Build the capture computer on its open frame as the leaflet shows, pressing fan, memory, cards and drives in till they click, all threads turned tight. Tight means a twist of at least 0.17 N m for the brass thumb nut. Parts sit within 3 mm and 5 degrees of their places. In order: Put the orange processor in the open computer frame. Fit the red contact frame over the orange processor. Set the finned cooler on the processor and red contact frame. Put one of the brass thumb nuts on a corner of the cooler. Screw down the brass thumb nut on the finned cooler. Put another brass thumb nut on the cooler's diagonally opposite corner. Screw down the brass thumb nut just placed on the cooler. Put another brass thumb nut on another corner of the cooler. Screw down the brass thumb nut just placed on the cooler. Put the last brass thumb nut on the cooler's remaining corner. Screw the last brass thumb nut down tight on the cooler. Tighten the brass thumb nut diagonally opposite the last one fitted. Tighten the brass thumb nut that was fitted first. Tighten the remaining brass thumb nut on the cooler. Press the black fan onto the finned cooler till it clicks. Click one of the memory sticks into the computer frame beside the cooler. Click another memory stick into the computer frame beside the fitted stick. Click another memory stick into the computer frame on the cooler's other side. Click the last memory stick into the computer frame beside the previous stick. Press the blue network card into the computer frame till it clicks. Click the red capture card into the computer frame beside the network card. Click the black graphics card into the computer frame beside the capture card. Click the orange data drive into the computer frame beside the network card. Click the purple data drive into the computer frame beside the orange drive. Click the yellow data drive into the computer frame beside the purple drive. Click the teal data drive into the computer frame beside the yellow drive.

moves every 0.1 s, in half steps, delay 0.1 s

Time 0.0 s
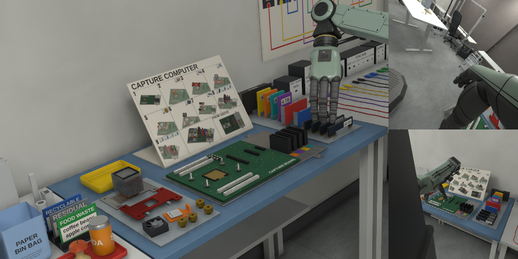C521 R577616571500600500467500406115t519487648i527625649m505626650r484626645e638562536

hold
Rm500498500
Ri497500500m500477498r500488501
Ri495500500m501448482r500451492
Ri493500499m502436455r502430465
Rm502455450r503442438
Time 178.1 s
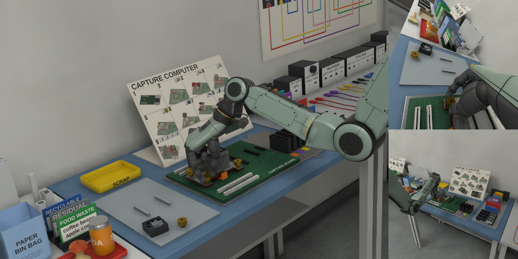C521 R488657574501600502400501494003t509539650i533568651m508554584r486550575e583619528

Rt511509497i494492496
Rt510510497i494491496
Rt509511496i494490496
Rt508512496
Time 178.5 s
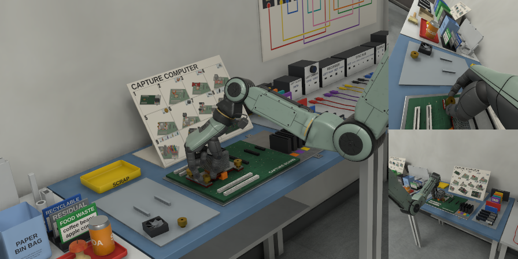C521 R488657574501600502400501494008t518536649i525573650m508554584r486550575e583619528

Rt502499500i498500500
Rt500496500i499503500
Rt499495500i499504500
Rt496497500i503503500
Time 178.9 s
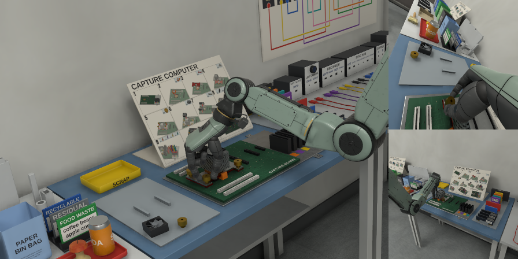C521 R488657574501600502400501494012t521533649i521575650m508554584r486550575e583619528

Rt489500500i510500500
Rt484506500i515495500
Rt485509500i514492500
Rt493509499i507491499
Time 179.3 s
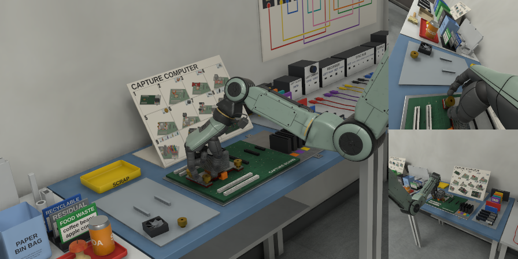C521 R488657574501600502400501494011t509534649i534574651m508554584r486550575e583619528

Rt500510499i499490498
Rt506510498i494489497
Rt508511499i493490497
Rt509506500i495492498
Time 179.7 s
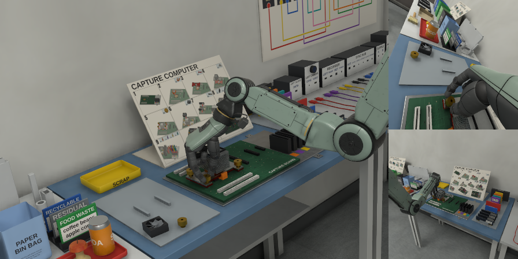C521 R488657574501600502400501494000t506542649i536566650m508554584r486550575e583619528

Rt509506499i495493497
Rt510506499i494493497
Rt511506498i493493496
Rt512507497i493493496
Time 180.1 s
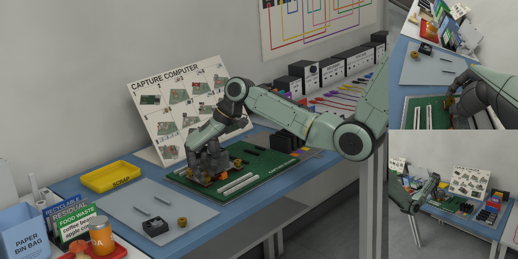C521 R488656574501600502400501494002t509540649i532569651m508554584r486550575e583619528

Rt512508497i493491496
Rt512510497i494490496
Rt510511497
Rt509512497i499489497
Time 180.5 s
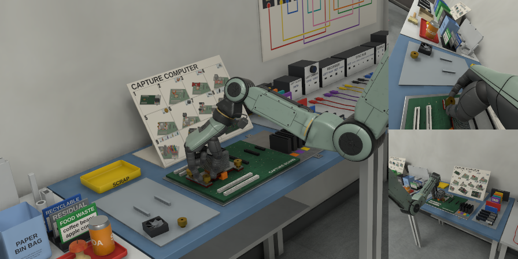C521 R488657574501600502400501494009t517535649i523573650m508554584r486550575e583619528

Rt503498500i498502500
Rt502496499i499504499
Rt499496499i501503499
Rt492499500i507501500
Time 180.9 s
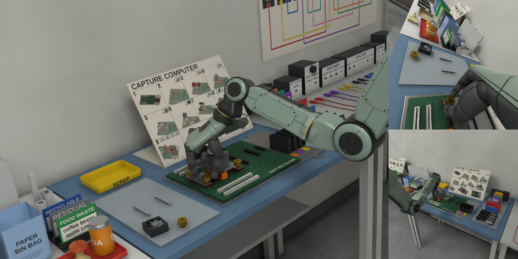C521 R488657574501600502400501494013t521533649i521577650m508554584r486550575e583619528

Rt486503500i513496500
Rt484508500i515492500
Rt489509500i510491500
Rt497510499i502491499
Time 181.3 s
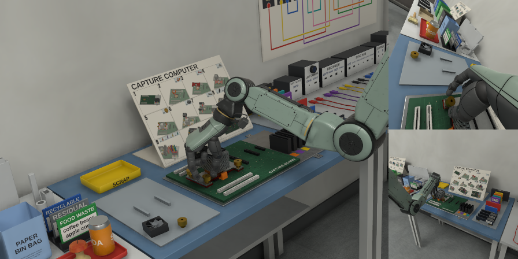C521 R488657574501600502400501494008t508536649i537572650m508554584r486550575e583619528

Rt503511499i495490498
Rt508511499i493489497
Rt509507500i494493498
Rt509507499
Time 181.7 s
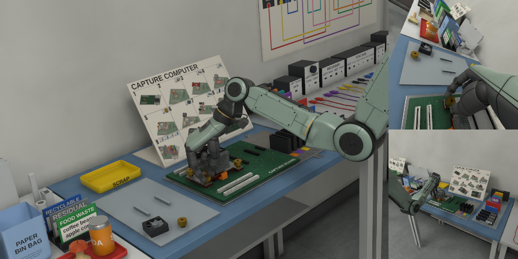C521 R488657574501600502400501494000t506542649i535566650m508554584r486550575e583619528

Rt510507498i495493496
Rt510508497i494493496
Rt511508497i493493496
Rt511509497i493492496
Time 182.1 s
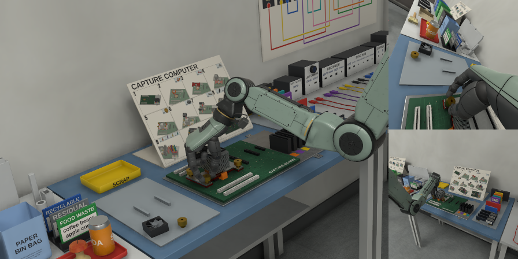C521 R488657574501600502400501494005t511538649i531570650m508554584r486550575e583619528

Rt511510497i494491497
Rt509511497i495490497
Rt507512497
Rt501499499i498501499
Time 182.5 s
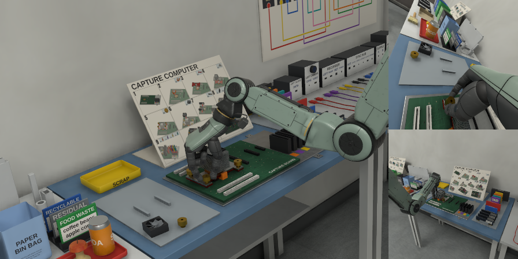C521 R488657574501600502400501494008t521536649i522573651m508554584r486550575e583619528

R500500500t500496499i500504499
Rt499495499
Rt494497500i504502500
Rt488501500i511499500
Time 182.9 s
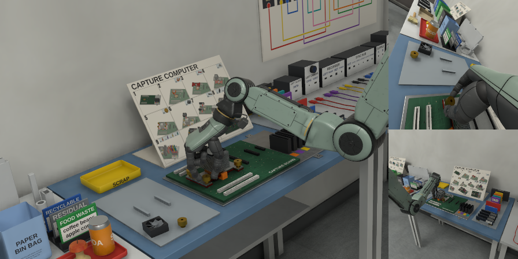C521 R488657574501600502400501494014t521532648i521577650m508554584r486550575e583619528

Rt484506500i515494500
Rt486509500i513492500
Rt494509500i505491500
Rt500511499i497490498
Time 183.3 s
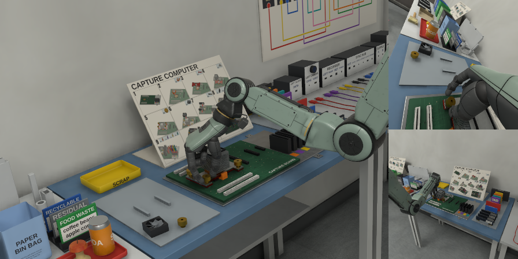C521 R488657574501600502400501494005t506538649i538570650m508554584r486550575e583619528

Rt507511499i493489497
Rt510507500
Ri495493498
Rt510506499i495493497
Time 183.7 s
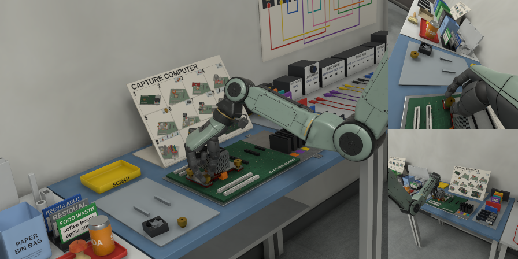C521 R488657574501600502400501494000t507542649i535566650m508554584r486550575e583619528

Rt510506498i494493497
Rt511506497i493493496
Rt512507497i493492496
Rt513509497i494491496
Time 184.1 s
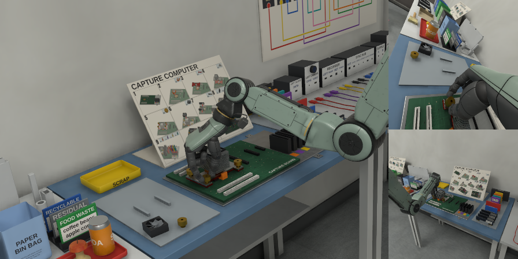C521 R488657574501600502400501494005t511538649i529571650m508554584r486550575e583619528

Rt512511497i495490496
Rt510512497i497489497
Rt505500500i497500500
Rt503498500i499502500
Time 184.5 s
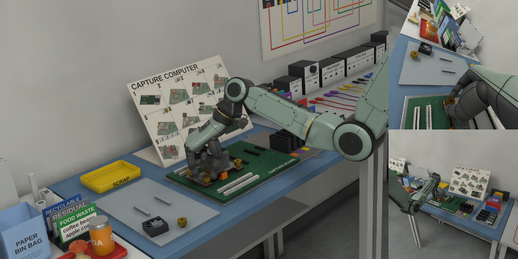C521 R488657574501600502400501494009t519535649i522574651m508554584r486550575e583619528

Rt501496499i499504499
Rt498497499i502503499
Rt491499500i508500500
Rt485504500i514496500
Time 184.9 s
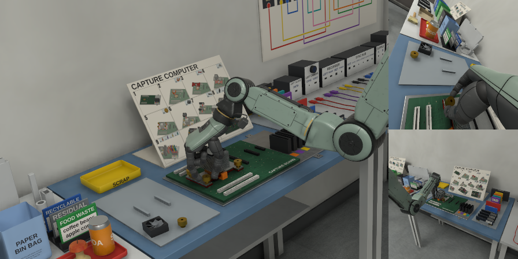C521 R488657574501600502400501494015t520532648i522577650m508554584r486550575e583619528

Rt484508500i514492500
Rt490509500i508491500
Rt498510500i500491499
Rt505511499i495489498
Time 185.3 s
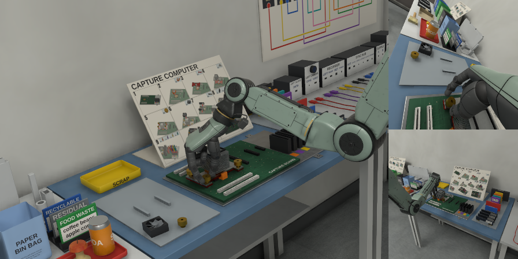C521 R488657574501600502400501494003t505540649i538569650m508554584r486550575e583619528

Rt509511499i494489497
Rt510507499i495492497
Ri494492497
Rt510506498i494493496
